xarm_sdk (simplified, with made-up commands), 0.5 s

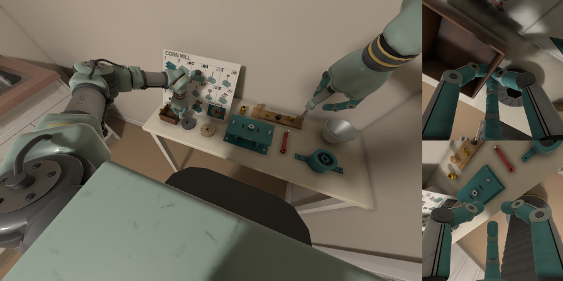R 470 -139 370, 31 6 -95, -90 -29 -32, 29, tips 0 -23 147, 19 11 146, -19 11 146. L 532 390 39, 0 17 -98, 87 -49 -9, 0, tips 0 4 146, 11 -7 146, -6 -4 146. Base. Camera 91 27 640, 49 20 -85, 37 -93 0
right.set_servo_cartesian([469.9, -138.7, 369.8, -161.6, -2.4, -72.7])
right.set_gripper_position(173)
right.move_thumb(0.0, -22.7, 146.8)
right.move_index(19.4, 11.2, 146.5)
right.move_middle(-19.4, 11.2, 146.5)
left.set_servo_cartesian([532.4, 389.9, 38.9, -174.8, -8.6, 59.7])
left.set_gripper_position(1)
left.move_thumb(0.0, 4.3, 145.9)
left.move_index(11.1, -7.1, 145.8)
left.move_middle(-5.5, -4.0, 146.0)
base.move(0.0, 0.0, 0.0)

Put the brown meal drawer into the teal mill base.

right.set_servo_cartesian([469.6, -138.7, 369.9, -161.6, -2.4, -72.7])
right.set_gripper_position(174)
right.move_thumb(0.0, -22.4, 146.7)
right.move_index(19.5, 11.6, 147.1)
right.move_middle(-19.5, 11.6, 147.1)
left.set_servo_cartesian([522.3, 373.2, 69.0, -175.1, -8.0, 55.7])
left.set_gripper_position(175)
left.move_thumb(0.0, -20.6, 128.0)
left.move_index(-18.8, 10.3, 121.2)
left.move_middle(23.1, 13.7, 118.7)
